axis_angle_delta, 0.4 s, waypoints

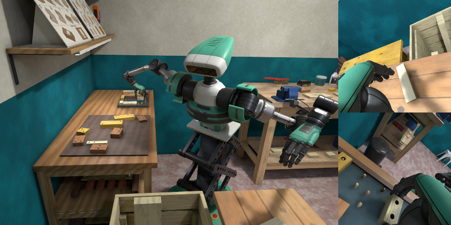R -87 -741 54, 0 -1 -100, -73 69 -1, 50, tips 15 14 124, 23 79 126, 6 79 125, -10 42 56, -22 41 52. L 294 494 200, 1 0 -100, -95 31 -2, 96, tips 15 12 123, 21 -106 124, 4 -106 125, -13 -107 122, -28 -104 102. Base. Camera 1123 579 649, -71 -59 -38, -64 76 3

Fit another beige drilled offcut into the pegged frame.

right position: -0.1 -0.1 -1.1; rotation: -0.76 -0.12 0.64 0.2; gripper: 3.5; thumb: 0.0 0.4 0.0; index: 0.0 -0.2 0.0; middle: 0.0 -0.2 0.0; ring: 0.1 0.0 0.0; little: 0.1 -0.1 0.1
left position: 0.0 0.0 0.0; rotation: 0.39 0.44 0.81 0.3
base: 0.0 0.0 0.0
